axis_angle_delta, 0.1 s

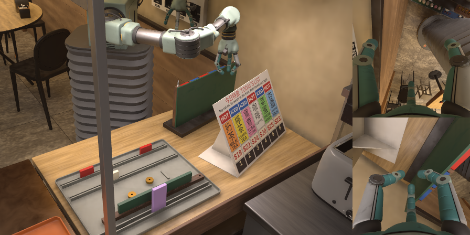R 564 -136 240, 10 -7 -99, -76 63 -12, 32, tips 0 -24 146, 21 12 147, -21 12 147. L 299 261 288, 0 0 -100, 0 -100 0, 142, tips 0 82 147, 71 -41 147, -71 -41 147. Base. Camera 457 -1698 974, -6 84 -54, 99 10 5

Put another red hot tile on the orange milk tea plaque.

right position: -1.5 -7.4 -2.4; rotation: 0.42 0.44 -0.80 1.9; gripper: 3.5; index: 0.2 0.1 0.0; middle: -0.1 0.1 0.0
left position: 0.0 0.0 0.0
base: 0.0 0.0 0.0
